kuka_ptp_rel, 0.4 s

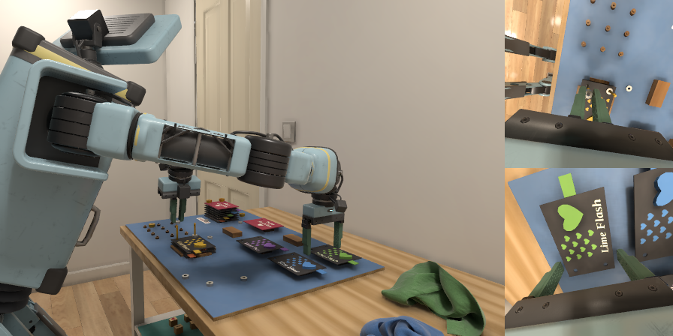R joints 101 25 -86 54 82 -81 -60, 643 -240 35, 0 1 -100, -100 1 0, 99. L joints 108 12 -95 118 85 -100 16, 330 39 96, 0 23 -97, 100 0 0, 13. Torso joints 427. Base. Camera -22 -947 358, 52 85 -11, 85 -53 1

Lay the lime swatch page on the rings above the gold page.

R: PTP_REL {A1 -0.15, A2 -0.38, A3 0.01, A4 -0.71, A5 -0.01, A6 0.11, A7 -0.30}
R: GRIP(78.8)
L: PTP_REL {A1 -0.98, A2 0.55, A3 -1.13, A4 0.01, A5 -1.57, A6 0.77, A7 -0.36}
L: GRIP(0.3)
